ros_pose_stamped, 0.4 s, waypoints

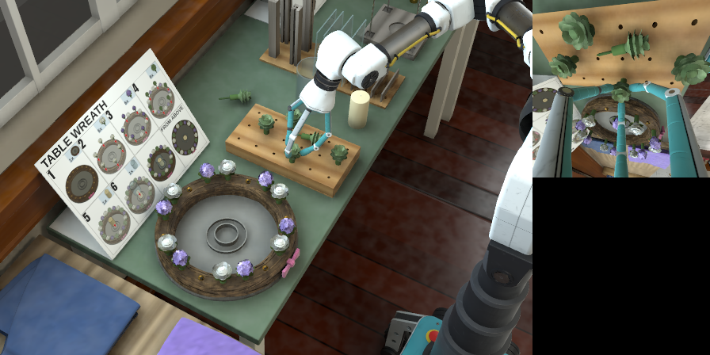R 569 -80 868, 19 33 -93, -87 50 0, 35, tips 0 -24 198, 20 12 199, -21 13 199. Base. Camera -1 936 2229, 33 -52 -78, -85 -53 -1
pose: {position: {x: 0.5690, y: -0.0800, z: 0.8679}, orientation: {x: -0.492, y: 0.849, z: 0.097, w: 0.167}}
gripper: {position: 0.0351}
thumb: {thumb_x: 0.0000, thumb_y: -0.0238, thumb_z: 0.1985}
index: {index_x: 0.0204, index_y: 0.0121, index_z: 0.1988}
middle: {middle_x: -0.0208, middle_y: 0.0127, middle_z: 0.1990}
base: {forward: 0.0000, left: 0.0000, turn_left: 0.000}

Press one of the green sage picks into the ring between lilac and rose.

pose: {position: {x: 0.5695, y: -0.0802, z: 0.8939}, orientation: {x: -0.492, y: 0.849, z: 0.097, w: 0.167}}
gripper: {position: 0.0203}
thumb: {thumb_x: 0.0000, thumb_y: -0.0126, thumb_z: 0.1954}
index: {index_x: 0.0057, index_y: 0.0030, index_z: 0.1937}
middle: {middle_x: -0.0046, middle_y: 0.0028, middle_z: 0.1933}
base: {forward: 0.0002, left: 0.0000, turn_left: 0.000}
